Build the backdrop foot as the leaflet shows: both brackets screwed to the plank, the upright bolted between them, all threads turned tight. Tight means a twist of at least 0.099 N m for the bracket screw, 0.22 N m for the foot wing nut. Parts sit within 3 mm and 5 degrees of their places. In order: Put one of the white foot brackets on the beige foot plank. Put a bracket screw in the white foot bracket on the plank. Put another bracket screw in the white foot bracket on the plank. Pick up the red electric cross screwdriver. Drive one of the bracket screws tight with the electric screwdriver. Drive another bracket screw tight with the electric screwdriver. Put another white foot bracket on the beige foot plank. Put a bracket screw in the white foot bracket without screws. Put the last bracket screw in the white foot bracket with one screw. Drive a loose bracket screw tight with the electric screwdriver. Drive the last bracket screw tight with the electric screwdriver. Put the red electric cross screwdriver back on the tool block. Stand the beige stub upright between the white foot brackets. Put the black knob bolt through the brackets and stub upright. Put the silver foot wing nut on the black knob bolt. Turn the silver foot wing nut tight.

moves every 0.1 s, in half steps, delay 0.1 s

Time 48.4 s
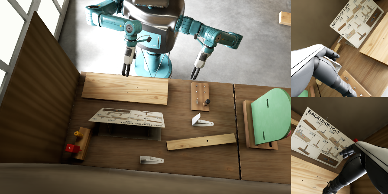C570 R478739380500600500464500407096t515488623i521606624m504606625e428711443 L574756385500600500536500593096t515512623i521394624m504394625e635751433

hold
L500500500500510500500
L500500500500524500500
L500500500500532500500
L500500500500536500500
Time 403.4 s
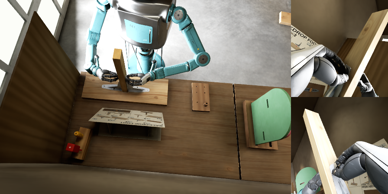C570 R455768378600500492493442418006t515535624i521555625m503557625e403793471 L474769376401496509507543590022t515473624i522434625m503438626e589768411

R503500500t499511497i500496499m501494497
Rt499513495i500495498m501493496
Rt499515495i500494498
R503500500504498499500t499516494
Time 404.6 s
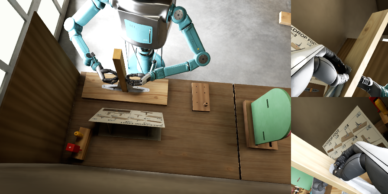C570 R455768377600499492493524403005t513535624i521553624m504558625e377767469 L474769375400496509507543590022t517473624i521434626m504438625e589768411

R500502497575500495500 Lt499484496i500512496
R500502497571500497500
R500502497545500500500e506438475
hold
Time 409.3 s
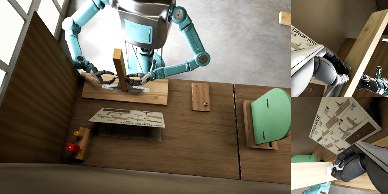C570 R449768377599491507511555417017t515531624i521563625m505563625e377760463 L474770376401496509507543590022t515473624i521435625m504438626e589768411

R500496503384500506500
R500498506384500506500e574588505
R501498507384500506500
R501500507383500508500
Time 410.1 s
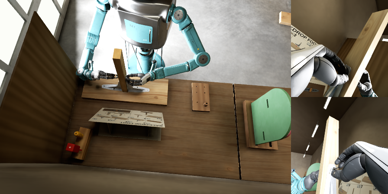C570 R449768379599517497515407467017t515531624i521563625m505563625e407784455 L474769376401496509507543590022t515473624i521435625m504438626e589768411

R506502506405496507500
R507502504431496505500
R514500500463498503500
R521498498
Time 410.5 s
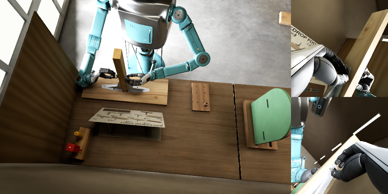C570 R450769380598516489518403517017t515531624i521563625m505563625e411776445 L474769376401496509507543590022t515473624i521435625m504438626e589768411

R524498498504498501500
R523498497517500500500
R514498497551500497500e489538537
R504498499586500495500e473552558
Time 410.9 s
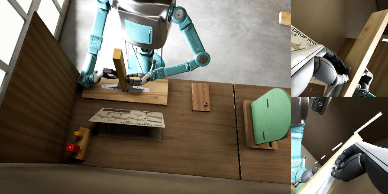C570 R455769379598517491518402509017t515531624i521563625m505563625e413777445 L474769376401496509507543590022t515473624i521435625m504438626e589768411

R499496499603500492500
R499496496606500490500
R497498494606502490500t501500500e445520558
R497498494607502491500m499499500
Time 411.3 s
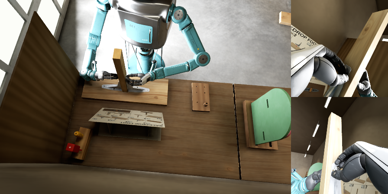C570 R455768379599514504514422440018t514530624i521563625m505564625e407787458 L474769376401496510507543590022t515473624i521435625m504438626e589768411

R499500496607502491500
R500500494607502491500e418450523
R500502494607500491500
R499504496606500492500m500499500
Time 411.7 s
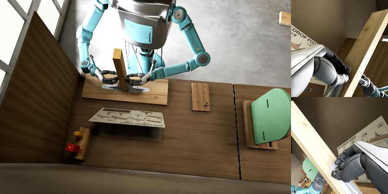C570 R455767378599502510510488401018t514530625i521562625m504563625e391782466 L474769376401497509507543590022t515473624i521435625m504438626e589768411

R499504496606502492500t502502500e439404482
R499506496606502492500
R499506499606500492500
R499506499607500494500
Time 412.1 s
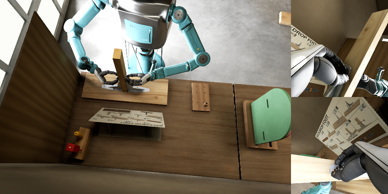C570 R455768377599487505513567427018t515530625i521563625m504563626e378759461 L474769376401496509507543590022t515473624i521435625m504438626e589768411

R500504500607500494500m500499499e507434456
R500504500606500492500
R499504501606500492500
R500504503599500494500m500498499
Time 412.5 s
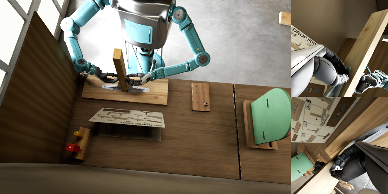C570 R455769376598482494517598487018t515530625i521563625m504564625e380750454 L474769376401496509507543590022t515473624i521435625m504438626e589768411

R500502503562500497500t502501499
hold
R499500499503500500500
R499500499m500497499
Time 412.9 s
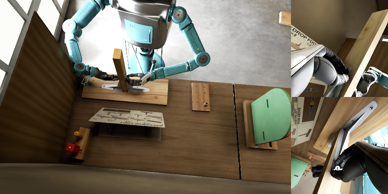C570 R455770377598483487519595524018t516530624i521563625m504564625e385747448 L474769376401496509507543590022t515473624i521435625m504438626e589768411

Rt500501499m500498499
Rt500505499i500498499
R497500500494500500500t500510498i500495499m500497499
R489498500462500502500t501514496i499492497m500495498
R480498500425500505500i499493498m500494498
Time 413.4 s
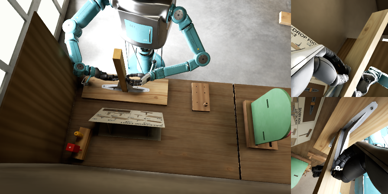C570 R455769376598483488519596519013t515534623i521560624m504564625e383748449 L474769376401496509507543590022t515473624i521435625m504438626e589768411

R473496499400500508500t502507498m501494498
R472494500387500509500t501500500i500500501m500497499e465538558
R482492501384500509500t500496502i500503502m500501501e476550555 Lt502483495i499510497
R493494501384500509500t499489504i501508503m500505502e496568547
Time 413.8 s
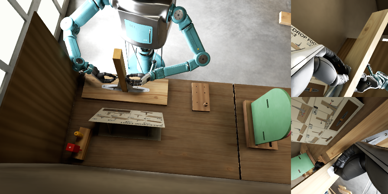C570 R450768377599484500514589457000t516542621i520555623m504558623e378753458 L474769376401497509507543590022t515473624i521435625m504438626e589768411

R499496501385500508500t499490503
R501494504384500506500
R503496506384500506500i500503500
R503498503411500505500
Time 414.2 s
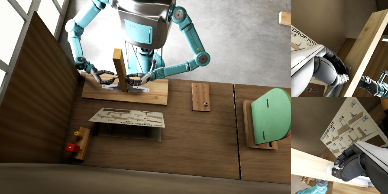C570 R449767378599496510510526404015t515532624i521562626m504563625e380770467 L474769376401497509507543590022t515473624i521435625m504438626e589768411

R501500501456500502500
Re504504499
hold
hold
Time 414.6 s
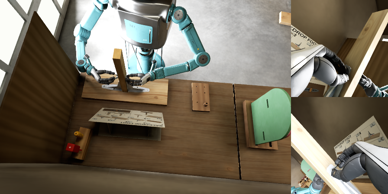C570 R449767378599503510510486401017t515531624i521564625m504563625e387779468 L474769376401496509507543590022t515473624i521435625m504438626e589768411

R499500501460500503500 L500500500
R499498504421500506500i500499500
R500502506407500506500
R500502506407500506500e561518464
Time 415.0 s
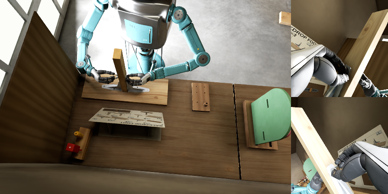C570 R449768379599507508511459409017t515531624i521563625m504563625e393784466 L474769376401497509507543590022t515473624i521435625m504438626e589768411

R501502504407500506500
R501500504405500507500
R501502504405500507500
R501504504408500507500
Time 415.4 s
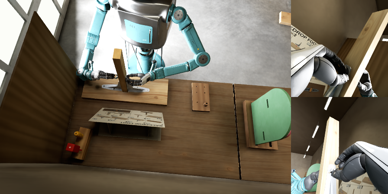C570 R449768379599515499514411456017t515531624i521563625m504563625e406785457 L474770376401497509507543590022t515473624i521435625m504438626e589768411

R503504503419498507500
R507502501435498506500
R514500500462500504500
R521498498
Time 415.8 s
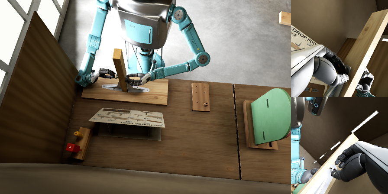C570 R449769380598516490517402514017t515531624i521563625m504563625e411776445 L474769376401496509507543590022t515473624i521435625m504438626e589768411

R524498498504500501500
R521500498520500500500e497518511
R513500499554500497500e486538534
R503496497586500495500e476552558
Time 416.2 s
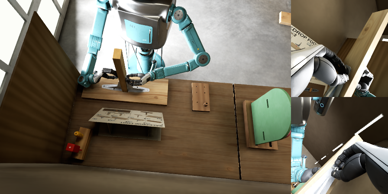C570 R455769379598518491518402508017t515531624i521563625m504563625e412779448 L474769376401496509507543590022t515473624i521435625m504438626e589768411

R499496496602500491500
R499496496606502490500
R500498494607502491500e444518560
R500498494607500491500t501501500
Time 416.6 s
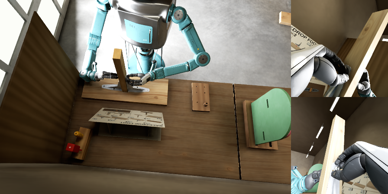C570 R455768379599515503513422439018t514530625i521563625m504564625e403787461 L474770376401496510507543590022t516473624i521434625m504438626e589768411

R497500494607502491500
R499502493606502492500e417450524
R500502494606502492500 Lt499483495
R499504496606502492500t502502499i500501500
